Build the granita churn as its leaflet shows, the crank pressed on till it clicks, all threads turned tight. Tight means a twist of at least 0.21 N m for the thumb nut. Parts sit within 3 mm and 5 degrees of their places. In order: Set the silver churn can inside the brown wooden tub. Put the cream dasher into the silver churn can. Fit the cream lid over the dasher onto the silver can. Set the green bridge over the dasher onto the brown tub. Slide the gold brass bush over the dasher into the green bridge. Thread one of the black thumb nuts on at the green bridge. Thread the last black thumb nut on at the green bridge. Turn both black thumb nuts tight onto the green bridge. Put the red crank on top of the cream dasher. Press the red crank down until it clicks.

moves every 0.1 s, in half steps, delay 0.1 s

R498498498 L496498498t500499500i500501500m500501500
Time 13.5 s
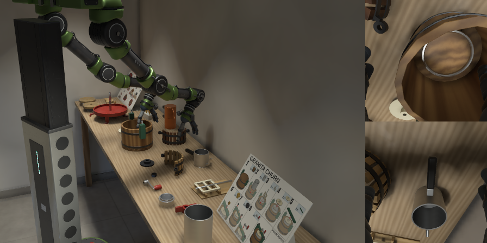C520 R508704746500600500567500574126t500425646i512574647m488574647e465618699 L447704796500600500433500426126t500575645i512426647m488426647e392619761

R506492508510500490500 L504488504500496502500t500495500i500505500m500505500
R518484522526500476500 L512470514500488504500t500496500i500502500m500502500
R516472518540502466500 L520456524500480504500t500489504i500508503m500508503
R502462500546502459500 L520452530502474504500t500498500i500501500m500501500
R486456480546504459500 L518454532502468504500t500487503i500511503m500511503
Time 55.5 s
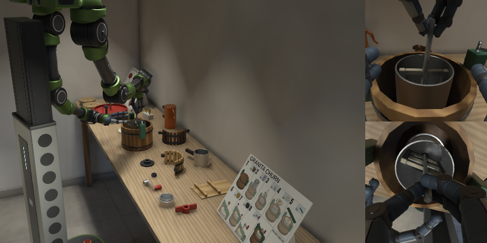C520 R433685791501600499574499433000t500491645i512502644m488510647e418630697 L416695788599500517517500401113t500566645i512436647m488436647e331645731

R500512496
R498516496
R500498498
hold
R500498496
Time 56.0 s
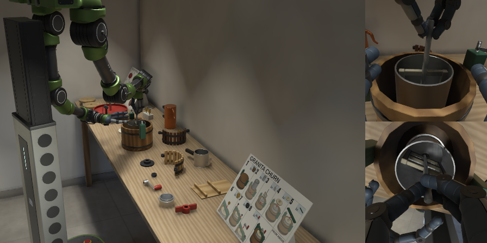C520 R433685791501600500574499433000t500491645i512502644m488510647e418630698 L416695788599500517517500401113t500566645i512436647m488436647e331645731

hold
hold
hold
R498494496
R498490496
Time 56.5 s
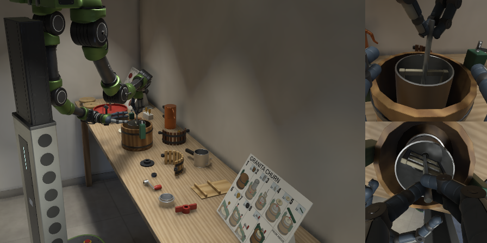C520 R433685791501600499574499433000t500491645i512502644m488510647e418630697 L416695788599500517517500401113t500566645i512436647m488436647e331645731

hold
R500492498t500507497m500488495
hold
hold
hold
hold
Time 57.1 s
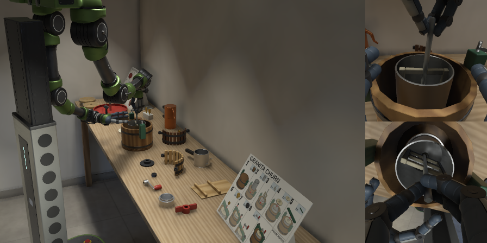C520 R433684791501600499574499433000t500491645i512502644m488510647e418630697 L416695788599500517517500401113t500566645i512436647m488436647e331645731

R496496500498500498500
R492494502496500496500
hold
hold
hold
hold
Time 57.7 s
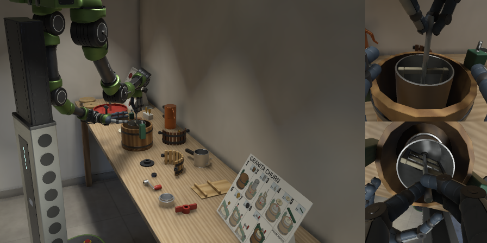C520 R432684792503600498574496433000t500491645i512502644m488510647e418630699 L416695789599500517517500401113t500566645i512436647m488436647e331645731

R500498496
R500502494
R502504494
R502508494
R500510496
R500512496
R500512496
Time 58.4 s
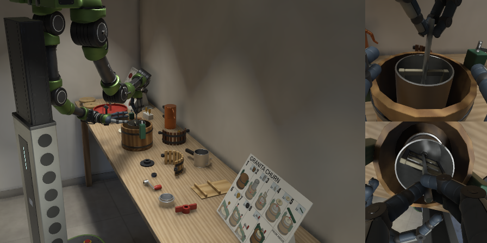C520 R432685791503600498574496433000t500491645i512502644m488510647e418630698 L416695789599500517517500401113t500566645i512436647m488436647e331645731

R500514496t500506497m500487494
R500498498
R500498496t500506498m500488495
hold
hold
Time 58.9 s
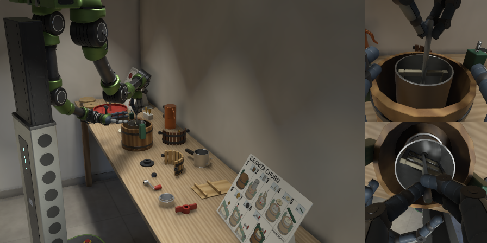C520 R432685792502600498574497433000t500491645i512502644m488509647e418630698 L416695788599500517517500401113t500566645i512436647m488436647e331645731

hold
hold
hold
R498502496
R500508496
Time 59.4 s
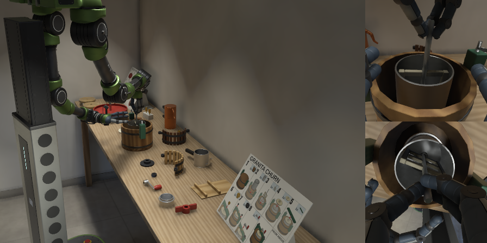C520 R432685791503600498574497433000t500491645i512502644m488509647e418630698 L416695788599500517517500401113t500566645i512436647m488436647e331645731

R500512496
R500516494
R500516494
hold
R500498498
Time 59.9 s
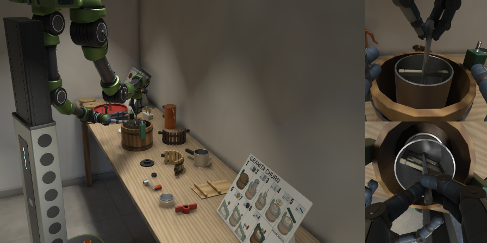C520 R432686791502600498574497433000t500491645i512502644m488509646e418630698 L416695788599500517517500401113t500566645i512436647m488436647e331645731

hold
hold
hold
hold
hold
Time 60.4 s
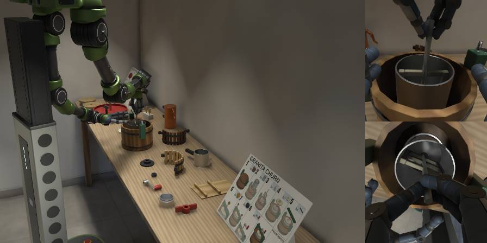C520 R432686792502600498574497433000t500491645i512502644m488509647e418630698 L416695789599500517517500401113t500566645i512436647m488436647e331645731

R498494494
R500488496
hold
hold
hold
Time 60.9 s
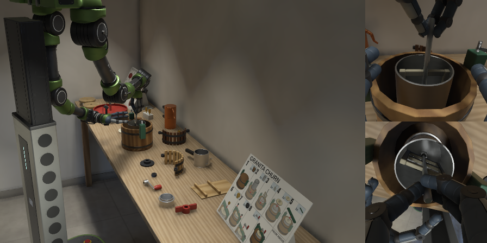C520 R432685791502600497574496433000t500490645i512502644m488509647e418630698 L416695789599500517517500401113t500566645i512436647m488436647e331645731

hold
hold
hold
R500500498
R500504498
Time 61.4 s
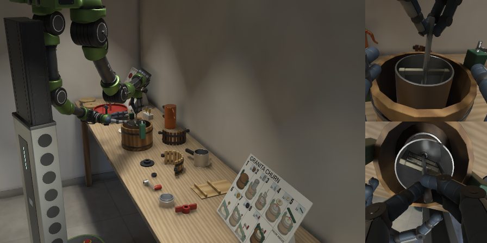C520 R432684791503600498574496433000t500490645i512502644m488509647e418630698 L416695788599500517517500401113t500566645i512436647m488436647e331645731

R502508498
R502512498
R500512498
R500514498
R500510498
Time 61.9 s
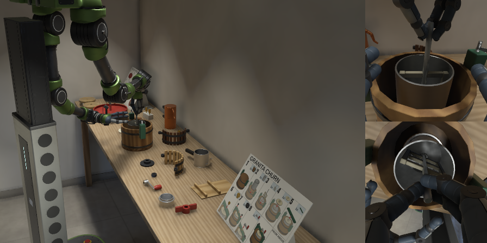C520 R432686791502600497574496433000t500490645i512502644m488509647e418630698 L416695789599500517517500401113t500566645i512436647m488436647e331645731

R500506498
hold
hold
R498500498498500498500
hold
R498500500
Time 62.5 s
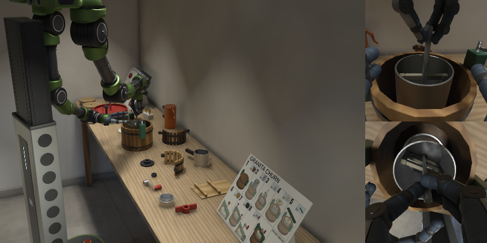C520 R432688792503600497574496433000t500490645i512502644m488509647e418629699 L416695788599500517517500401113t500566645i512436647m488436647e331645731

hold
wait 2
Rt500505498m500491496
Rt500502499m500497499
Rt500499500i500501500m500501500
Rt500498500i500503500m500502500
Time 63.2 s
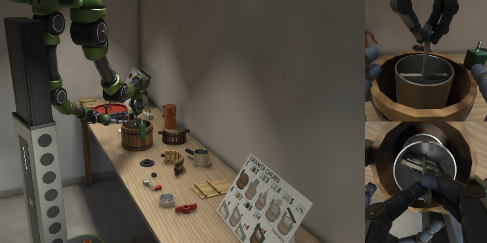C520 R432688792503600496574495433000t500490645i512502644m488510647e418629699 L416695788599500517517500401113t500566645i512436647m488436647e331645731

Rt500496500i500504500m500503500
Rt500496500i500505501m500504500
Rt500488500i500515502m500512500
Rt500488500i500517502m500512500
Rt500491500i500515502m500509500
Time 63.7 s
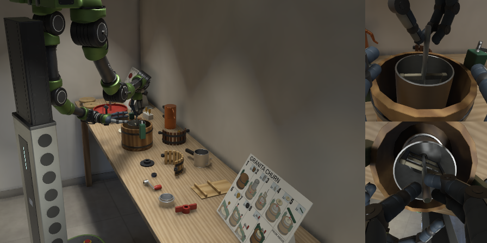C520 R432688792503600496574495433016t500482646i512511645m488518647e418629699 L416695789599500517517500401113t500566645i512436647m488436647e331645731

hold
hold
Ri500502500
R500494498 L498496498502500502500t500495500i500503500m500503500
R502478498500500502500 L488484500516504510500t500487500i500511500m500511500
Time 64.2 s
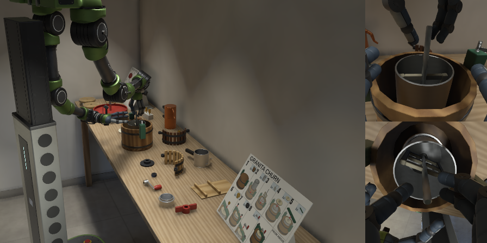C520 R432688792503600497574495433031t500475646i512523647m488524647e418629699 L416695788599500517517500401113t500566645i512436647m488436647e331645731

R502456498 L472470502534508520500i500511500m500511500
R502438496 L448456509554514531500t500488500i500511500m500511500
R504430490502502502500t500496500i500504500m500504499 L428450511568518539500t500488500i500511500m500511500
R524442462506508500500t500488500i500512500m500512499 L410452517579522545500t500487500i500511500m500511500
R547462429510516498500t500486500i500514500m500514500 L400456519581524547500t500488500i500511500m500511500
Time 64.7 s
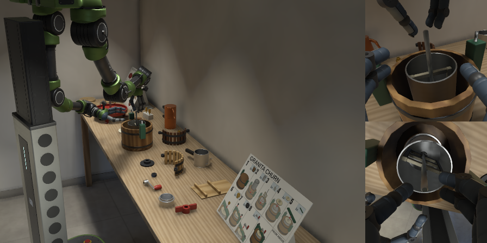C520 R433679792502600497574496432035t500473646i512525646m488526647e418630698 L408688790599513511506531405079t500548645i512451647m488451647e329644722

R565484399512524496500 L394462519581524551500t500489500i500511500m500511500
R575500381512528496500 L392466519581524553500t500495500i500511500m500511500
R574508373510530496500 L392470519581526557500t500495500i500505500m500505500
R574512369508530496500 L392476519577530559500t500499500i500501500m500501500
R572512369506532496500 L392484521569534563500t500493499i500504499m500504499
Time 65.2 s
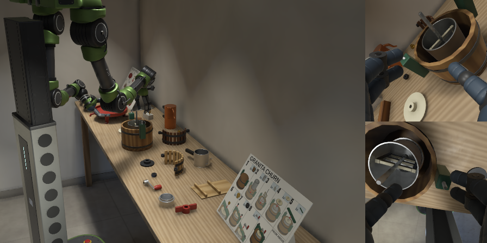C520 R444676774504600504563500422059t500461646i512538646m488538647e417638682 L389683794592539509477571433054t500536645i512465647m488465647e329643715

R570512369504534498500 L390492521561538565500t500499500i500502500m500502500
R568510369502536498500 L390500521549540567500t500493499i500506499m500506499
R566510367500538500500 L392508521539540568500t500502500i500501500m500501500
R566510367500540500500 L392512519529542570500
R566512365500540500500 L394516519521542572500i500498500m500498500
